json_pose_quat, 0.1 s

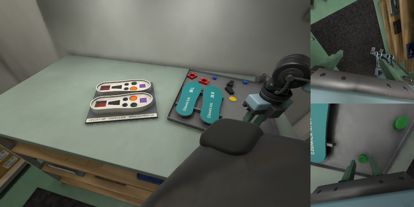R 180 -510 43, -1 1 -100, -58 -82 0, 39. L 359 480 320, 0 0 -100, 0 -100 0, 110. Base. Head -41 44. Camera 187 -54 424, 54 -48 -69, -66 -75 0
{"right": {"position": [0.180, -0.510, 0.043], "rotation": [0.004, -0.953, 0.302, 0.005], "gripper": 0.039}, "left": {"position": [0.359, 0.480, 0.320], "rotation": [0.000, -1.000, -0.001, -0.001], "gripper": 0.110}, "base": [0.000, 0.000, 0.000], "head": [-0.724, 0.762]}

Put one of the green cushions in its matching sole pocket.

{"right": {"position": [0.180, -0.509, 0.031], "rotation": [0.004, -0.953, 0.302, 0.004]}}
